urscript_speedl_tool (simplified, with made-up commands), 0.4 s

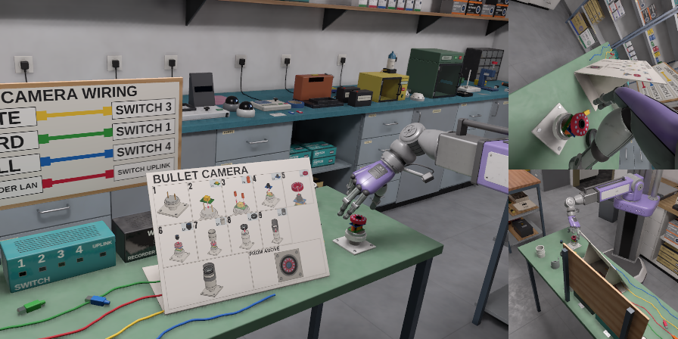R 312 500 1111, -20 94 27, -81 0 -59, 93, tips 16 -10 122, 24 103 119, 6 105 123, -9 31 78, -18 32 70. Base. Camera 604, 3 35 94, 100 -8 0

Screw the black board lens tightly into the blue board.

speedl(in_tool([-0.052, -0.053, 0.010, -0.01, 0.20, 0.07]), a=5)
rq_move(49)
set_thumb([0.000, 0.035, 0.001])
set_index([0.001, -0.027, 0.008])
set_middle([0.000, -0.033, 0.000])
set_ring([0.000, 0.000, 0.000])
set_little([0.000, 0.000, 0.000])
set_base([0.000, 0.000, 0.000])
